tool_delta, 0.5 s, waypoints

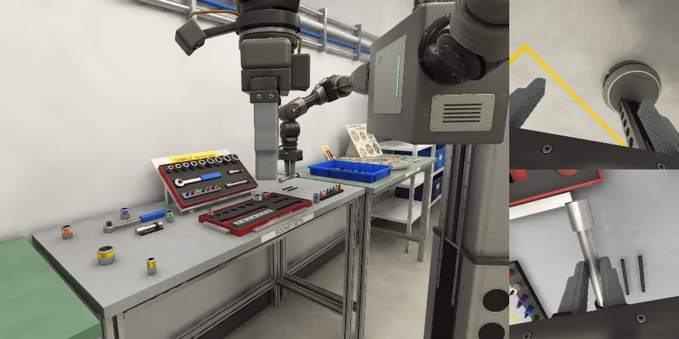R 156 287 1363, 1 100 1, -73 0 68, 15. L 16 53 352, 0 100 0, 9 0 100, 110. Base. Camera 1255, 0 18 98, 100 2 0

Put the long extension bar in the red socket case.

R663383500500497499492 L500500500 B500500500
